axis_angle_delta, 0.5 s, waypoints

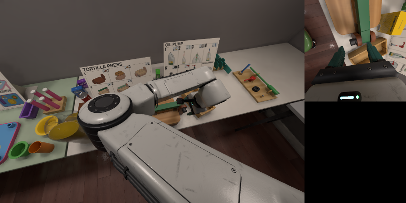R 698 -76 175, 26 -1 -97, 96 -2 26, 67. Base. Camera 506 179 682, 47 -12 -87, -25 -97 0

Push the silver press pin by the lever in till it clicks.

position: -3.9 0.9 5.3; rotation: 0.81 0.45 0.38 0.1; gripper: 9.4
base: 0.0 0.0 0.0
